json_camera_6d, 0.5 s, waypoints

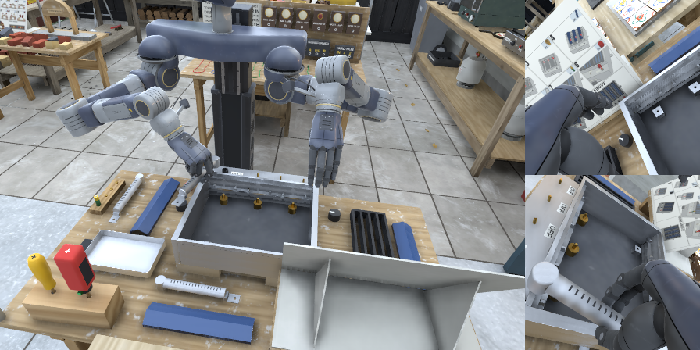R -181 2 941, -4 79 61, 92 27 -29, 19, tips 16 28 124, 24 63 125, 7 62 125, -10 43 56, -22 42 50. L 129 -19 821, -3 80 61, 15 -59 79, 96, tips 15 12 123, 21 -106 124, 4 -106 125, -13 -107 122, -28 -104 102. Base. Camera 761, 4 -79 -61
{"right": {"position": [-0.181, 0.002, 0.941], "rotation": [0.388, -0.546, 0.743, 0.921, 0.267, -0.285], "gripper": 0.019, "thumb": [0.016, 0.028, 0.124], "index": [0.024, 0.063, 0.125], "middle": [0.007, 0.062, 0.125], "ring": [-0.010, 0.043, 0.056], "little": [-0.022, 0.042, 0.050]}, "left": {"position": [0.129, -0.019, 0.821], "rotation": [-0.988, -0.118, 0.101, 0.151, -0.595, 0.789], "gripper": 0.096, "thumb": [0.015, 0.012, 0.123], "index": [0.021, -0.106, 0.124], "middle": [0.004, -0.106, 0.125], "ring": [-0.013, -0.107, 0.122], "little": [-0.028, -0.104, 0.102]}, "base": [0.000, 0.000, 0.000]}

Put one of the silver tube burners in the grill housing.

{"right": {"position": [-0.122, 0.009, 0.915], "rotation": [0.301, -0.569, 0.765, 0.953, 0.216, -0.215], "gripper": 0.005, "thumb": [0.018, 0.045, 0.119], "index": [0.023, 0.054, 0.122], "middle": [0.006, 0.054, 0.121], "ring": [-0.010, 0.043, 0.055], "little": [-0.022, 0.042, 0.050]}, "left": {"position": [0.129, -0.019, 0.821], "rotation": [-0.988, -0.118, 0.100, 0.151, -0.595, 0.790], "gripper": 0.096, "thumb": [0.015, 0.012, 0.123], "index": [0.021, -0.106, 0.124], "middle": [0.004, -0.106, 0.125], "ring": [-0.013, -0.107, 0.122], "little": [-0.028, -0.104, 0.102]}, "base": [0.000, 0.000, 0.001]}
